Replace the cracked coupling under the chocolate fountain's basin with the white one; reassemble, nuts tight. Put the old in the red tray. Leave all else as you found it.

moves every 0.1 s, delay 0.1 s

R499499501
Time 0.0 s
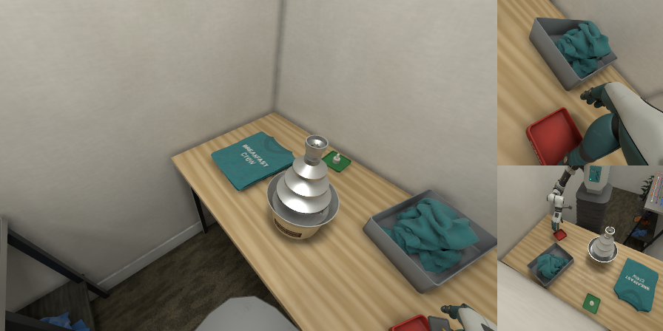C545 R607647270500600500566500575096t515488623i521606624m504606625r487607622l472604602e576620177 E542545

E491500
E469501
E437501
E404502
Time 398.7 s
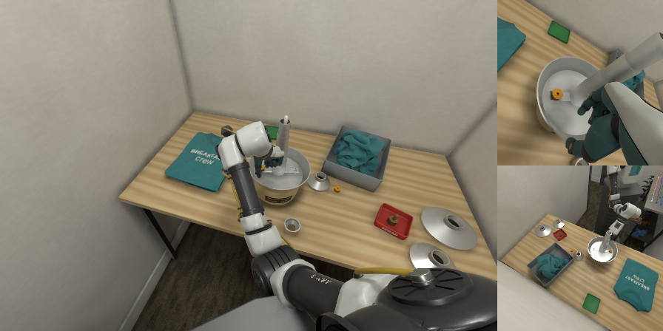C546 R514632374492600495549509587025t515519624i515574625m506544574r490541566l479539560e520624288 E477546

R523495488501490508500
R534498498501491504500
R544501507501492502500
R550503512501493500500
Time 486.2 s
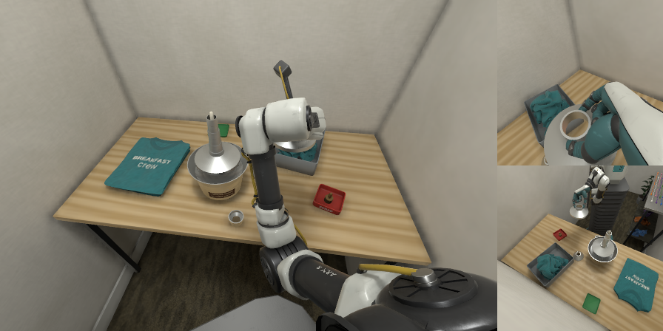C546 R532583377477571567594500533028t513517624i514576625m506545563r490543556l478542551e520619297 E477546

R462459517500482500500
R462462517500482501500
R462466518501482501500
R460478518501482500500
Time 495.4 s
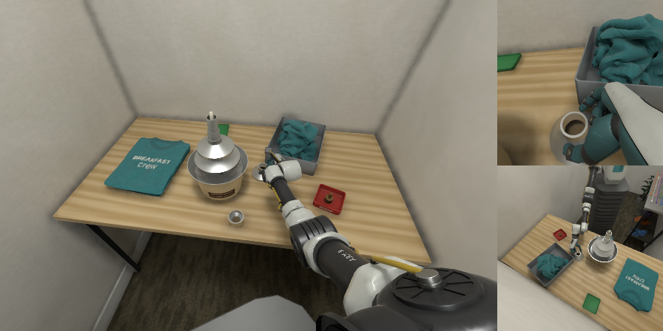C546 R519675420443577529545500589036t515511624i515581625m506543574r490540566l479539559e538616306 E477546

R499498498t500499500
Rt500503500i500494500m500500501r500500501
Rt500511500i500488500
Rt500512500
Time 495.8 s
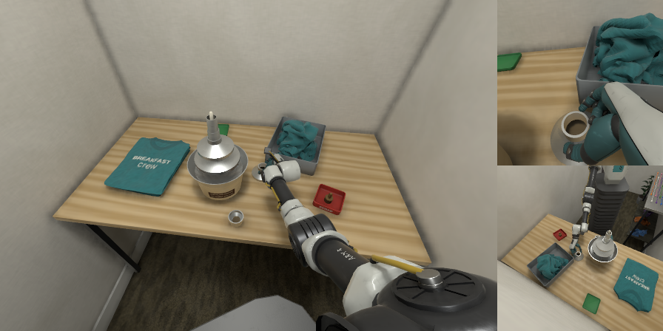C546 R518675420443577529545500589035t515512624i515580625m506543575r490540566l478539560e538615306 E477546

Rt500505499i500496499m500500499r500500499l501500499
Rt500511498i501489498m500500497r500500497l501500497
Rt501519496i502481495
Rt501520496i502480495m500500497r500500497l501500497
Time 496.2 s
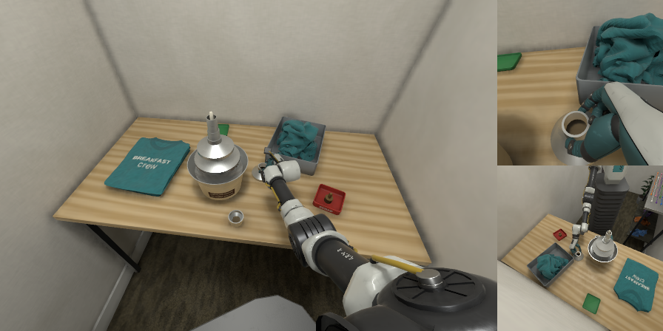C546 R518675420443577529545500589025t515519624i515573625m506543574r490540565l479539559e538616306 E477546

R500495499t502522495i503479494m500500497r500500497l501500497
R500492499t502522495m500500497r500500497
R500486499i503479495m500500497r500500497l500500498
R499482498m500500497r500500497l500500498
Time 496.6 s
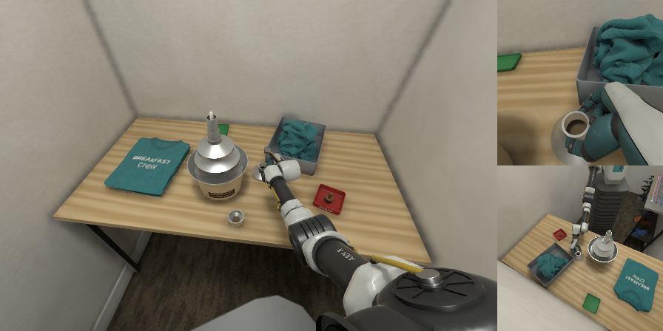C546 R518674420443577529545500589024t515520624i515572625m506544570r490540561l480539555e538616306 E477546

R499477498
R499475498m500500497r500501497l500501498
R500478499
R500483499m500500497
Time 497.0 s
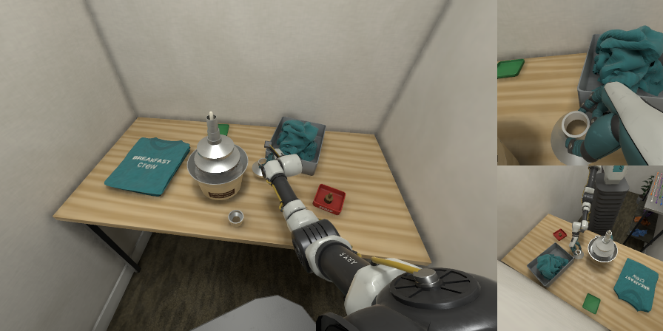C546 R518665420443577529545500589024t515519624i515572625m506544566r491540558l479539553e540618303 E477546

R500490499
Rm500501498r499501499l500501499
hold
R499497499
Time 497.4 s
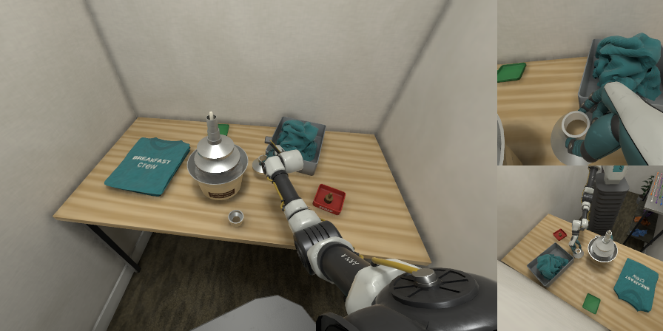C546 R518662420443577529545500589024t515519624i515572625m506545563r490541556l478541551e541618303 E477546

Rr500502499l500501499
hold
hold
hold
R499497499
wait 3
R500490498500499500500
R500481497
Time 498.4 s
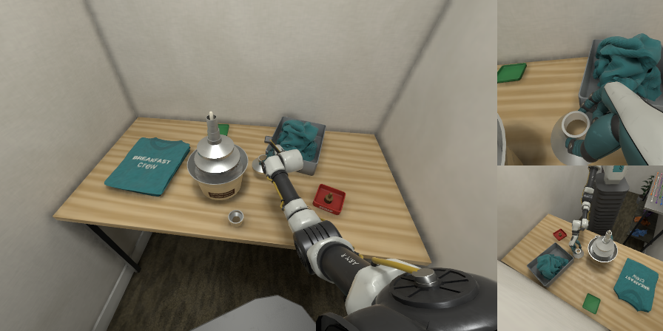C546 R518662420443577529545500589024t515519624i515572625m506545563r490543556l478542551e541618303 E477546

R500466496500499500500
R499456495500498500500
R499446495
R500443494500497500500
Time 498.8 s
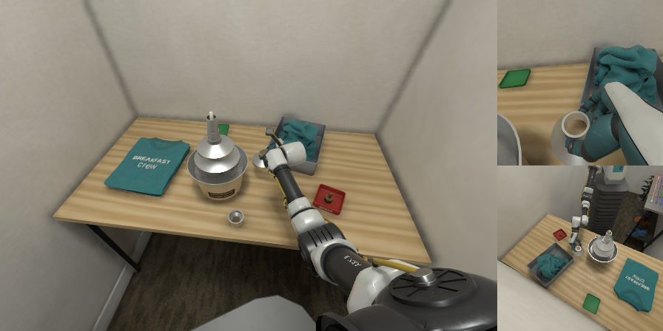C546 R518651419442577528544500590024t515519624i515572625m506545563r490543556l478542551e544619302 E477546

R500440494
R499441494500497500500
R499441495500497500500
R499443494500497500500
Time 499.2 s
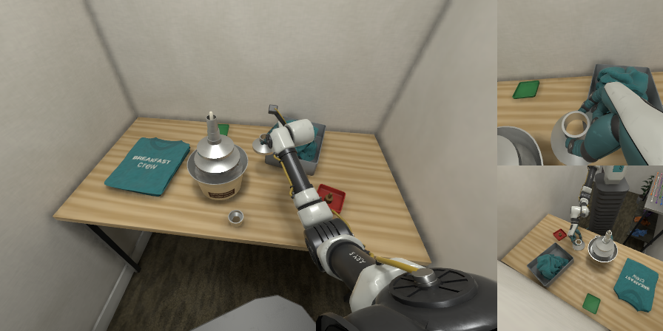C546 R518625417441577526541500591024t515519624i515572625m506545563r490543556l478542551e548615306 E477546

R497442492
R494445488500498500500
R488448483
R482450478
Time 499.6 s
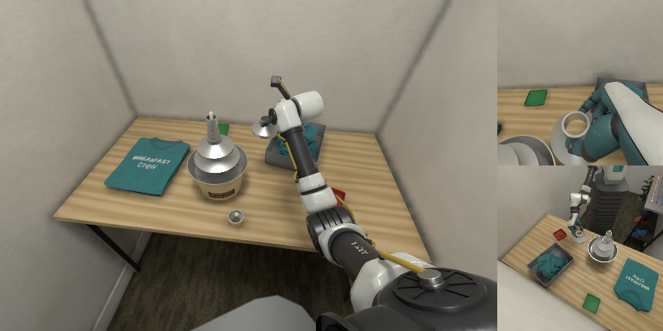C546 R517603413441577525538500592024t515519624i515572625m506545563r490543556l478542551e547611312 E477546

R477453474
R475455472
R474456471
R473457472
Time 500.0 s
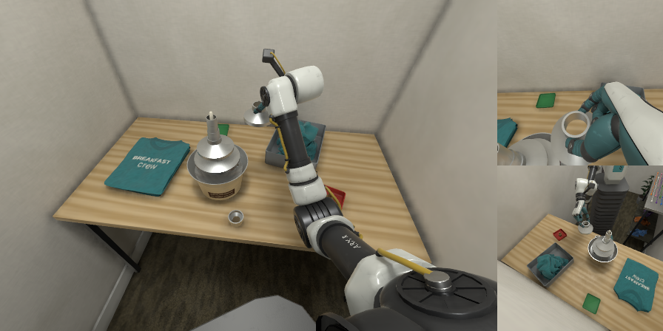C546 R509587405441577525538500592024t515519624i515572625m506545563r490543556l478542551e539608314 E477546

R470464479499498500500
R465474488499496500500
R457486499500494500500
R451496508500492500500
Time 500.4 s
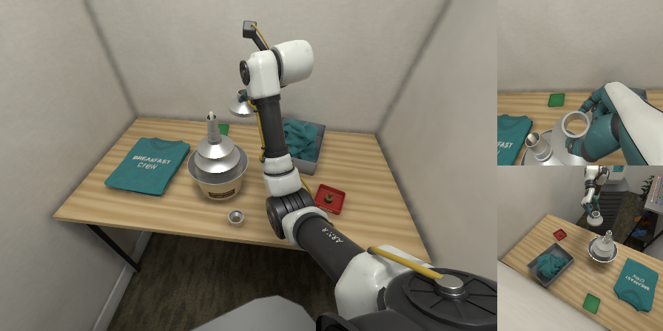C546 R496573397440577522535501594024t515519624i515572625m506545563r490543556l478542551e519601316 E477546

R450502513500490501500
R453504514500491501500
R465503511501493500500
R476501506501495500500t501523495
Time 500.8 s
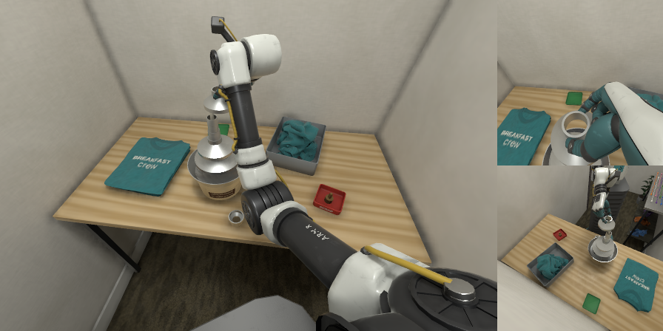C546 R479574401437576515524501597024t515519624i515572625m506545563r490543556l478542551e510597316 E477546

R488499502
hold
hold
hold
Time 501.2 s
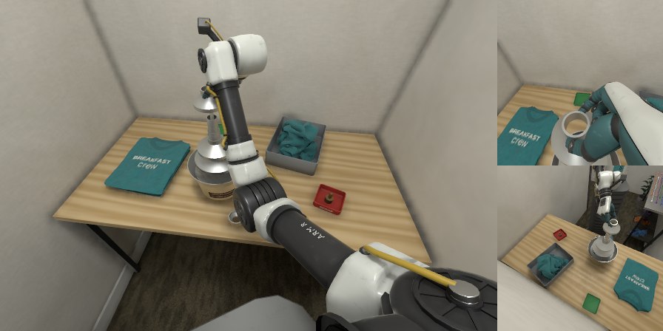C546 R472574403437576512520501598024t515520624i515572625m506545563r490543556l478542551e507594316 E477546

hold
hold
R500499498
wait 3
R499499498
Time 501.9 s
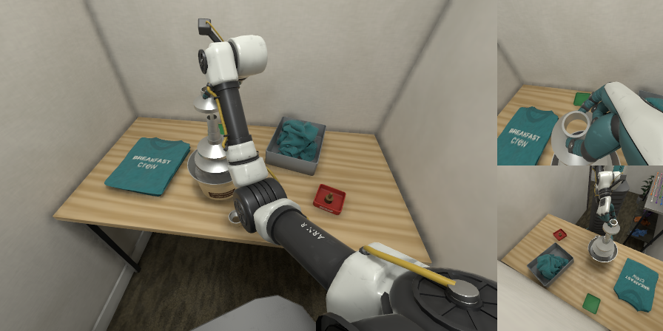C546 R472575403437576513520501598024t515520624i515572625m506545563r490543556l478542551e507595316 E477546

R499501498
R499507497
R499513498
R499525498
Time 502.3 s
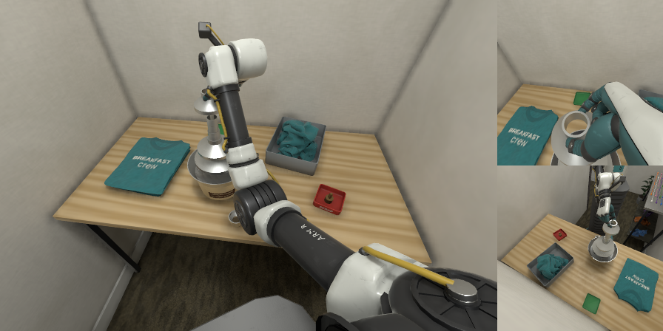C546 R472577403437576513520501598024t515520624i515572625m506545563r490543556l478542551e508596315 E477546

R499534498
R499537498
R499534498
R500526498
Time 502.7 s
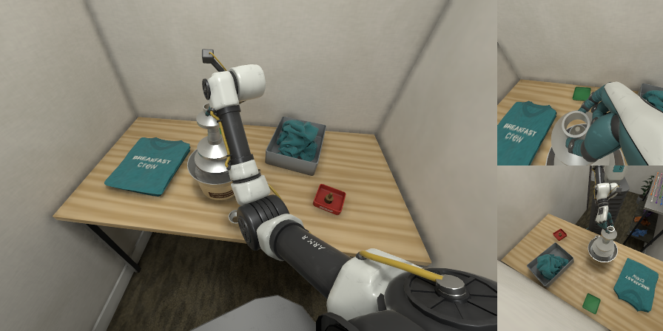C546 R472593403437576513520501598024t515520624i515572625m506545563r490543556l478542551e510605309 E477546

R500518499
R500512499
R499512498
R499510498
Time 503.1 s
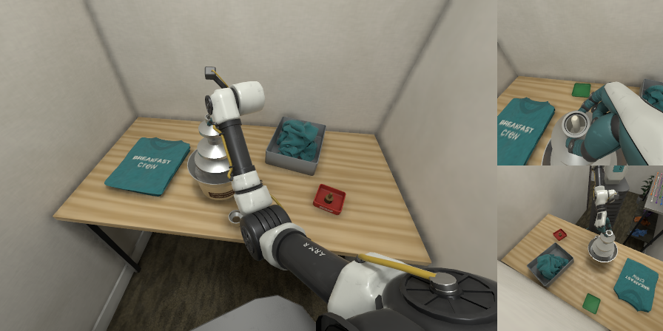C546 R472600403437576513520501598024t515520624i515572625m506545563r490543556l478542551e511608306 E477546

R499510499
R499510499
R500509498
R500506498
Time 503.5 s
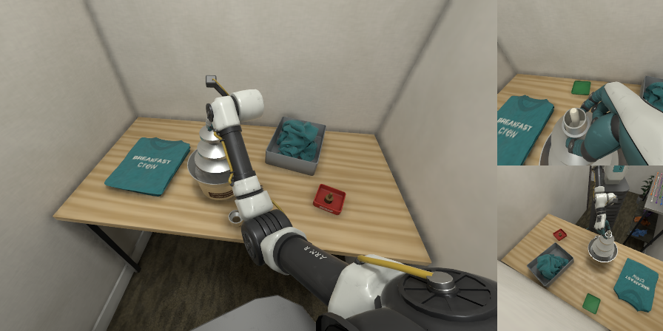C546 R472604403437576512520501598024t515520624i515572625m506545563r490543556l478542551e512609305 E477546

R500503498
R499501499
hold
hold
hold
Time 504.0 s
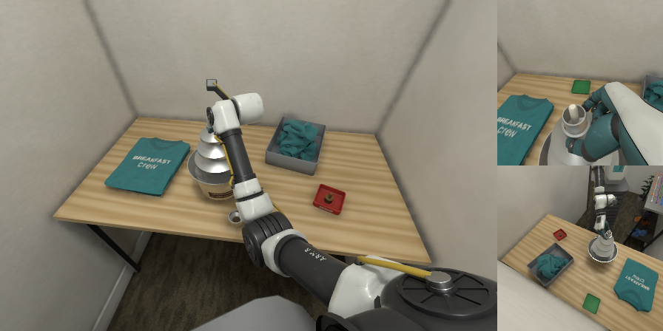C546 R472606403437576513520501598026t515518625i515573625m506545563r490543556l478542551e512610305 E477546

Rt501511498i502489498
Rt499500500i500499500
Rt500498500i500502500
Rt500496500i500504500
Rt500492500i500509500m500499503r500499502l500499501
Rt500492500i500509500m500500506r500497503l501498505
Rt500495500i500505500m500500507r500499505l500499504
Rt500499500m500500506r500499503l501498504
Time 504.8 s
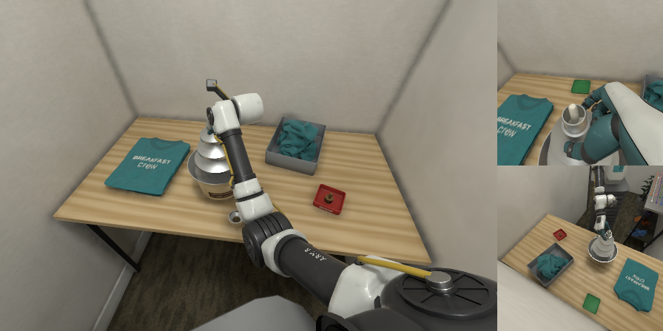C546 R472606403437576513520501598037t515511625i515582625m506544567r490541558l478540553e512610304 E477546

R502495498m500499505r500501505l500499504
R506490497t500501500m500499504r500499505l501499504
R513483495r500499505l500501503
R521478493l501500502
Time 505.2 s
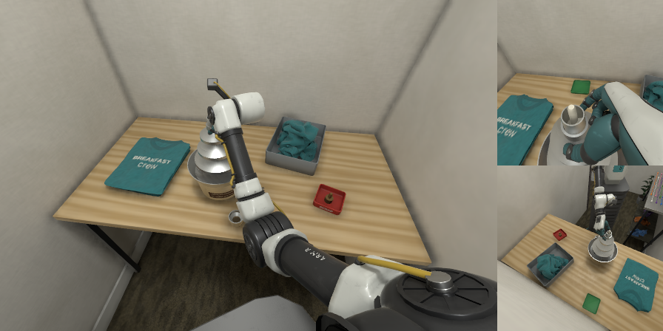C546 R473605403437576513520501598037t515511625i515582625m506543573r490541563l478539558e513610305 E477546

R528482490500499501500
R533495487500497501500
R536512483501495501500t500490500i500510500
R537526480502494502500
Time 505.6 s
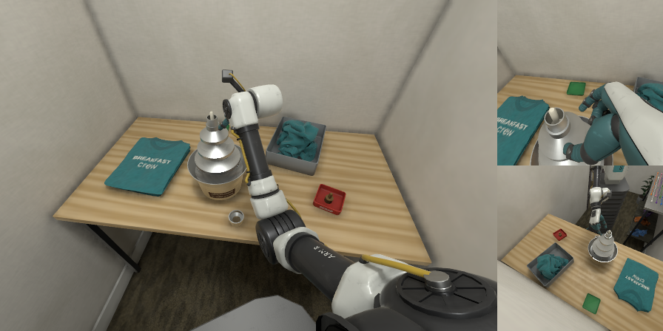C546 R486600399436576511518500598037t515511625i515583625m506543574r490540566l479539560e527615305 E477546

R538535478502493502500
R538538477501493502500
R536538476501493502500
R532538475501494502500
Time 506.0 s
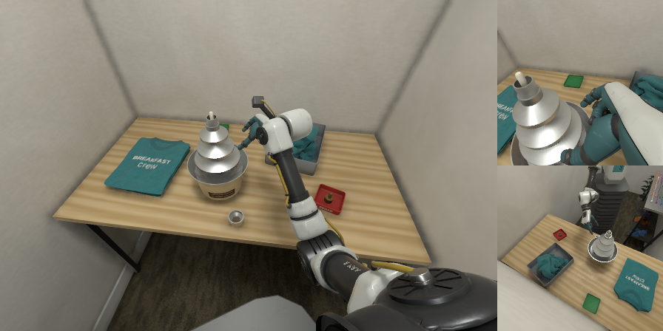C546 R501614390433574507509499600052t515501625i515592625m506543574r490540566l479539560e554623294 E477546

R525539471501494501500
R517541467501494500500
R506542467501493499500
R496544470500491499500
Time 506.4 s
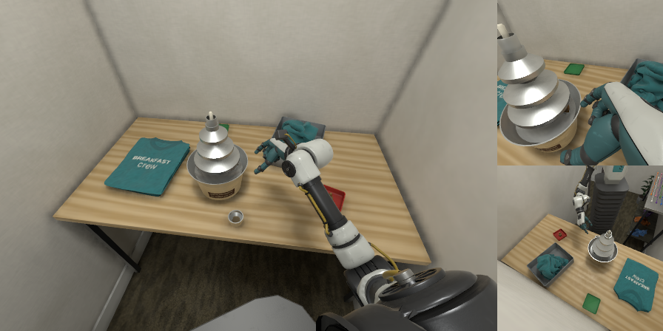C546 R509629380432573503501497600052t515501624i515592625m506543574r490540566l479539560e569624283 E477546

R487546475500488498500
R482549478499486498500
R480549481499486497500
R481547482499487497500
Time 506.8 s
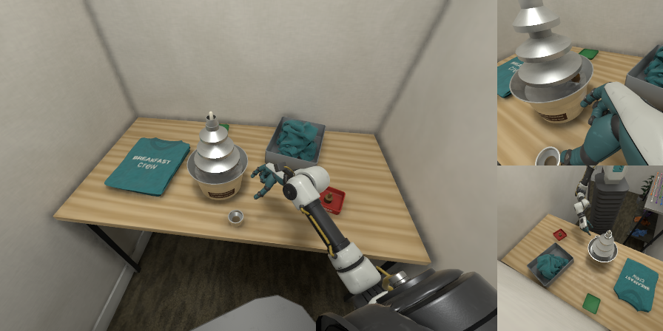C546 R506648369434574492486497599052t515501624i515592625m506543574r490540566l479539560e568628274 E477546

R483539485499489498500
R487528488499492498500
R493515493499495499500
R497506496
